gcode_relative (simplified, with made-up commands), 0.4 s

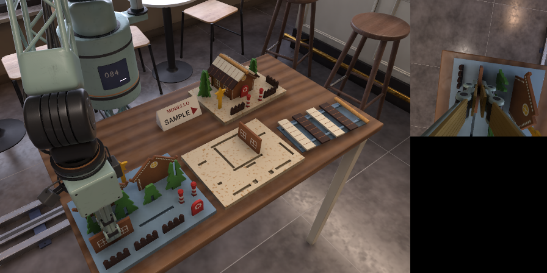R 862 -301 66, 1 0 -100, -100 -2 -1, 5. Base. Camera 1289 -323 723, -59 40 -70, 57 82 -1

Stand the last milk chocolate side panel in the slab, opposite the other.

G91 G1 X-0.7 Y2.8 Z36.3 A0.1 B0.2 C-0.5 S0.0
